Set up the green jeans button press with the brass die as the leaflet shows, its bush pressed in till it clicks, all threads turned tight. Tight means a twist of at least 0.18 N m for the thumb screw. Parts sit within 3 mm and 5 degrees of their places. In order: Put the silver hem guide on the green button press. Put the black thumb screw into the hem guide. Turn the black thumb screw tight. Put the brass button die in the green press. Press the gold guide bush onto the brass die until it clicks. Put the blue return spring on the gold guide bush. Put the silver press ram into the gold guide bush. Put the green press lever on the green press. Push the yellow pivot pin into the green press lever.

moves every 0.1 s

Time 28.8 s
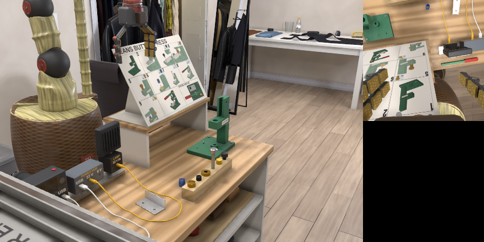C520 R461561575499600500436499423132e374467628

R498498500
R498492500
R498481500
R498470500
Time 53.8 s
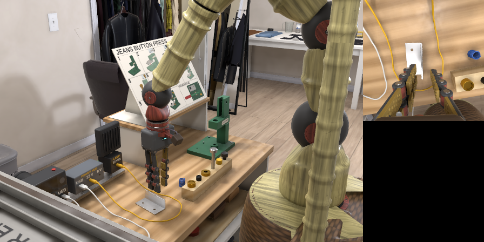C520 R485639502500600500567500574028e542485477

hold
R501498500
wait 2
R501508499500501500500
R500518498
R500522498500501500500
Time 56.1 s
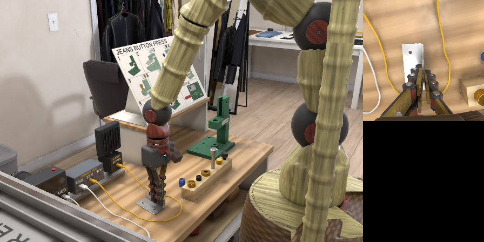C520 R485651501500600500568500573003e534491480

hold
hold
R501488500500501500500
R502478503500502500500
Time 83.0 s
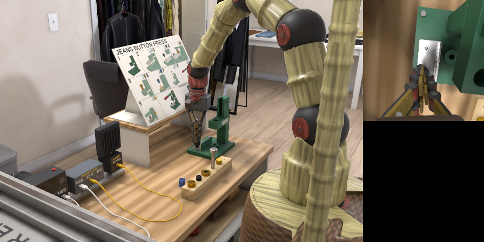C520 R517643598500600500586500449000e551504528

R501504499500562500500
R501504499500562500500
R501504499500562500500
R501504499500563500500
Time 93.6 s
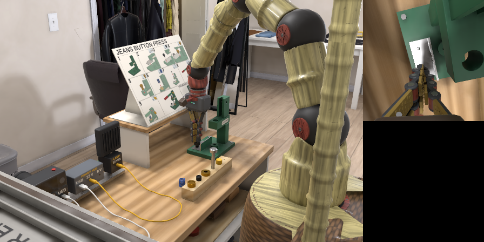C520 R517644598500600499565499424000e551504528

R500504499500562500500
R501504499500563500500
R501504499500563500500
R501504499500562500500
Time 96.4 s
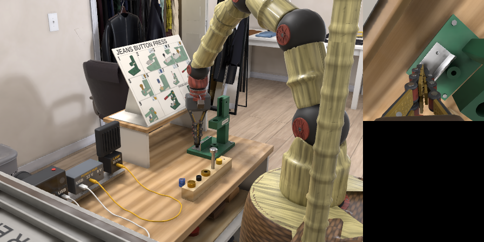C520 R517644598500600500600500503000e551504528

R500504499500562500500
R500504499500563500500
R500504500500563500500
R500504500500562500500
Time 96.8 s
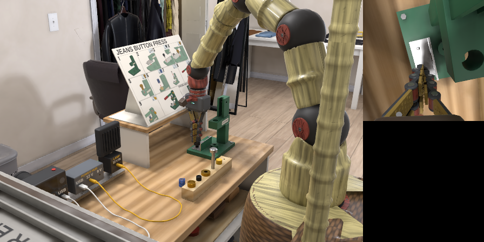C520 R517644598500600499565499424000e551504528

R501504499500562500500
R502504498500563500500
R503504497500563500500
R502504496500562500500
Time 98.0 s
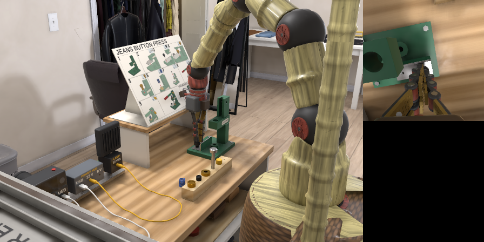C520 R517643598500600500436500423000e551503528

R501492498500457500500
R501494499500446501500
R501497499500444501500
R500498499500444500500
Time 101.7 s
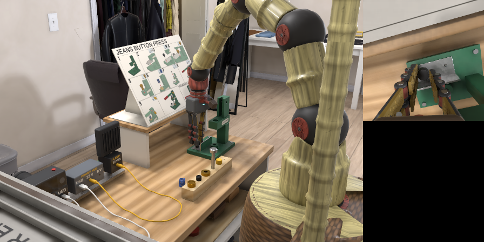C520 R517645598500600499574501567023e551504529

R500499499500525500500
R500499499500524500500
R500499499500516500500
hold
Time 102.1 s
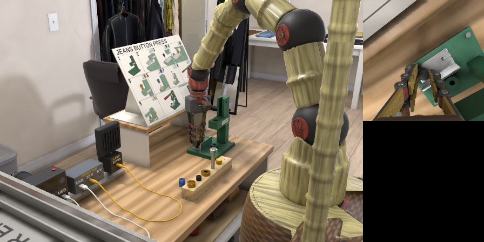C520 R517645598499600500591501542023e551504529

hold
R500498499500500500500
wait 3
R500498499500500500510
R500498499500500500508
hold
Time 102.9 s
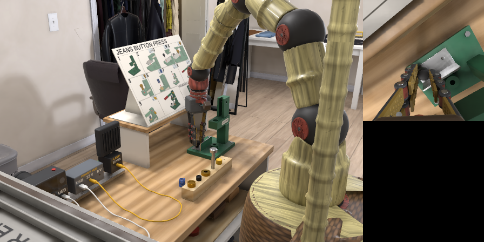C520 R517645598499600499591501541024e551504529

hold
hold
hold
hold
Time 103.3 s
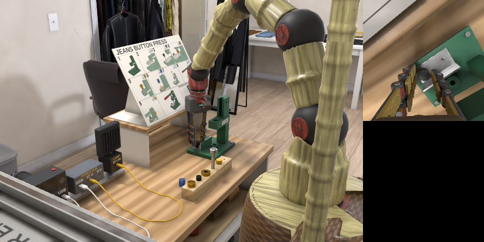C520 R517645598499600499591501541031e551504529

R500490497
R498480495501501500509
R494472488502501501500
R490473478504501502500
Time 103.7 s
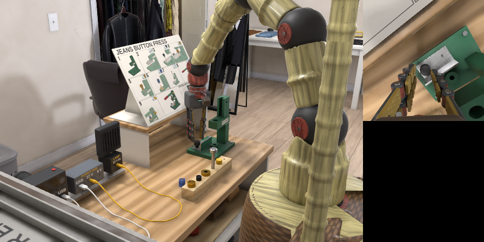C520 R517640597499600500591501541031e552500524

R489478467508502504500
R489484456512504507500
R490490451514504510500
R490493449514504511500
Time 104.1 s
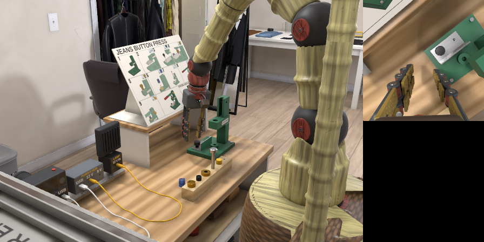C520 R511632580490598517593503537040e556488505

R491496450512503512500
R490497451511502513500
R493499459509502511500
R495499467507502508500
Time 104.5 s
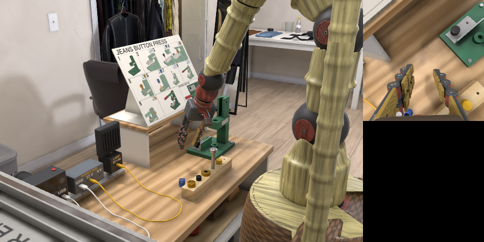C520 R508631560474590534593514535040e562483489

R495499473505501505500
R494499473505501504500
R495500471504503502500
R497499467504504500500
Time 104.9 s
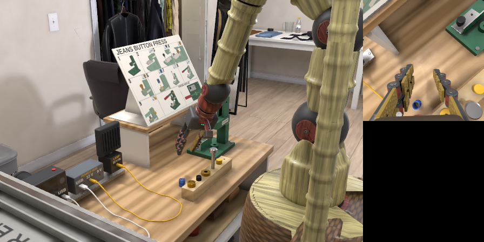C520 R506631548469585542593517533040e560479485

R499500466504505498500
R500501462506506496500
R500501456507507495500
R503501451508507495500
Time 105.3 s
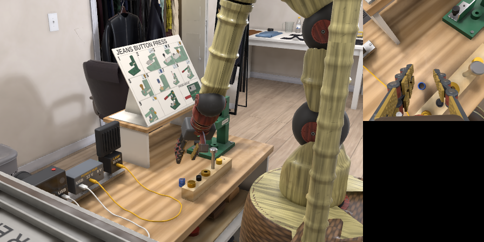C520 R505632532478582552596510526040e551476478

R505501450509507496500
R509502452509507497500
R511502455509506498500
R511502461508505498500
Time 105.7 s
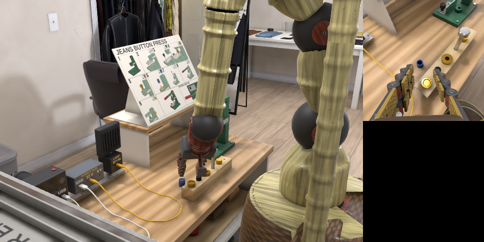C520 R509632511488575565599502516040e539478464

R509501472506504499500
R506501483503503500500
Re510507493
R501500499
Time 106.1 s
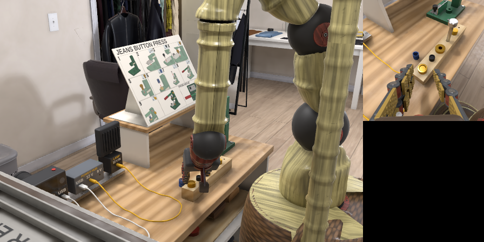C520 R511633503491570571599500512040e534481455

hold
hold
hold
hold
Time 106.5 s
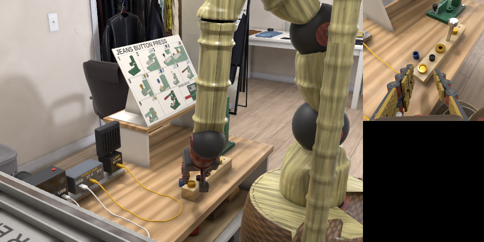C520 R511633503491571570599500512040e535481455

R501499501
hold
hold
hold
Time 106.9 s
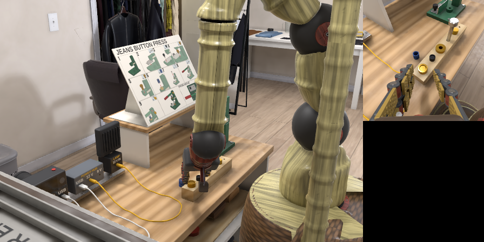C520 R511633503491571570599500512040e535481456

R500505507
R499512514
R498514517
R499512515
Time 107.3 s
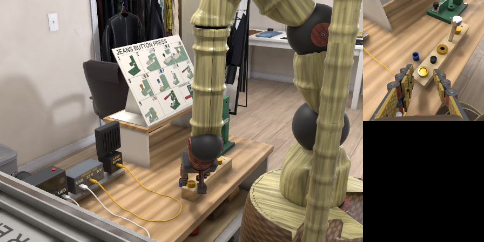C520 R510638508492571570599500512040e530485459

R500510513
R501509510
R501505506
hold
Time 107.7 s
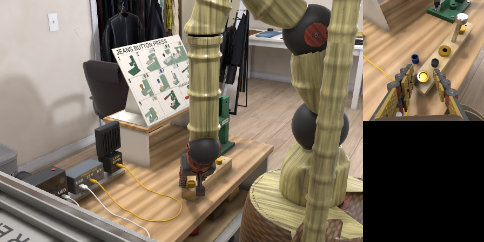C520 R510642512491571570599500512040e526489463

R501499500500500500477
hold
hold
hold
hold
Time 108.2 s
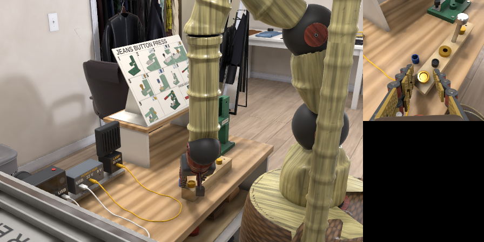C520 R510642512491571570599500512038e526489463

hold
hold
hold
hold
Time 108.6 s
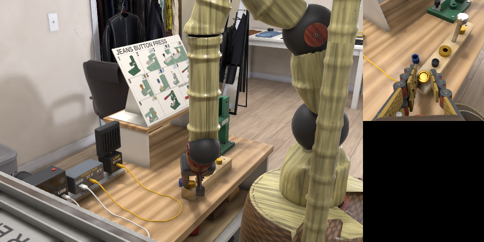C520 R510642512491571570599500512026e526489463

hold
hold
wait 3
R503499501
hold
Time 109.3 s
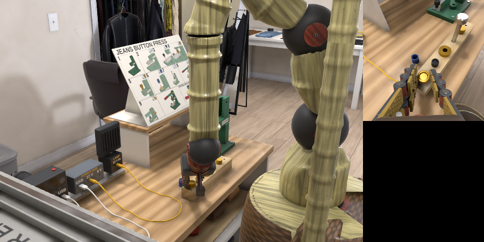C520 R510642512491571570599500512026e526489463

hold
R502488501
R502477502
R501472507501499500500
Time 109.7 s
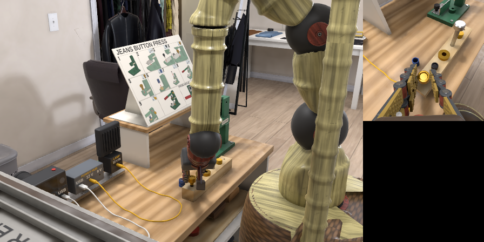C520 R510636513491571570599500513026e531485463

R501474515
R500479530501498500500
R500484543502498501500
R503488551503497501500
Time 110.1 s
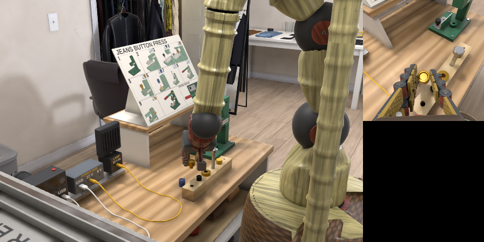C520 R510628527489570571599500516025e541479470

R507490552503497501500
R513493551503497500500
R517496550503497500500
R521500549503496501500
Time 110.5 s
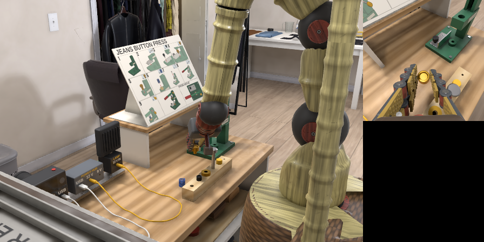C520 R515627549485568572598500521025e548479482

R525503547502496501500
R529505545502497501500
R532507542503497500500
R536509539503497500500
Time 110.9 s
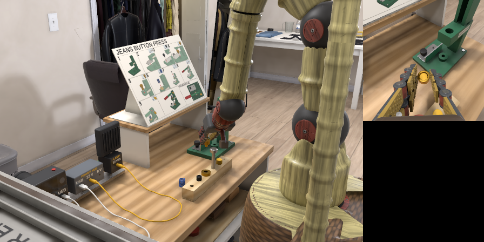C520 R527630568480566573597500526025e555482495

R537510535503497501500
R535510531503498501500
R529510527504498501500
R516513523507499502500
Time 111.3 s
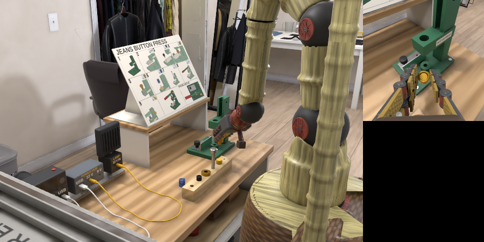C520 R540634581476561575595501530025e563488508

R504515522510500503500
R495513522510500502500
R492509523507500501500
R493504520504500501500
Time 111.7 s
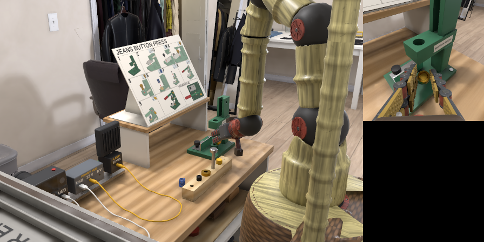C520 R538640591475552582596500530025e561500520

R495500515502500501500
R498498507
hold
R500498499
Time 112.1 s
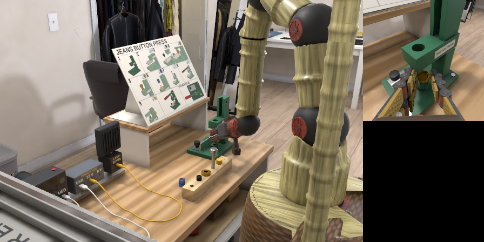C520 R537640595474551582596500530025e560502522

hold
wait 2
R500498498
R499498497
hold
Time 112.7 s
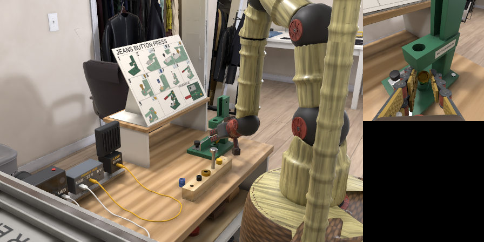C520 R537640594474551582596500530025e560502522

hold
hold
R500499499499500500500
R499500499496500499500
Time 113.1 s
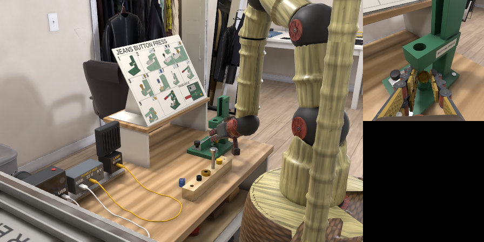C520 R536641594475552582596500530025e560502522

R498502499493500498500
R498502500491500497500
R498502501490500497500
R499503502491500498500
